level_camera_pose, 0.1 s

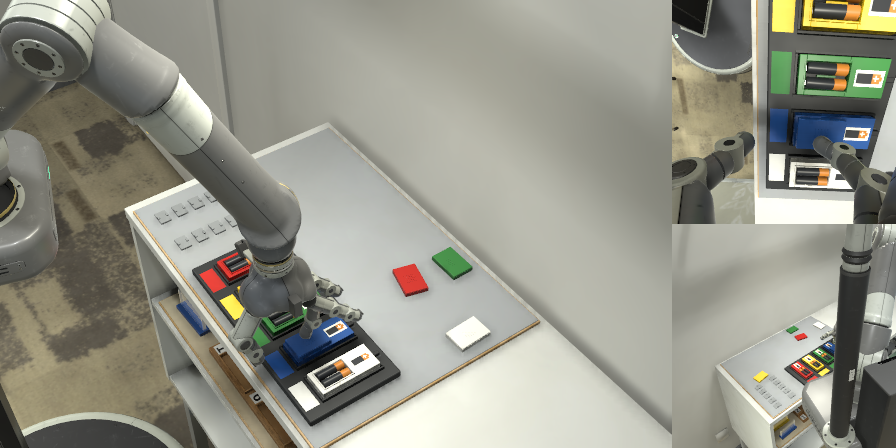R -113 1167 955, 0 100 0, 83 0 56, 68, tips 0 -46 176, 30 125 157, 0 45 179, -30 123 159. Base. Camera 1248, -2 69 72, 100 2 0
R472792489500600500583500556068t500500500i500500500m500500500r500500500 B500500500

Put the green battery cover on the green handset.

Ri500500501r500502499
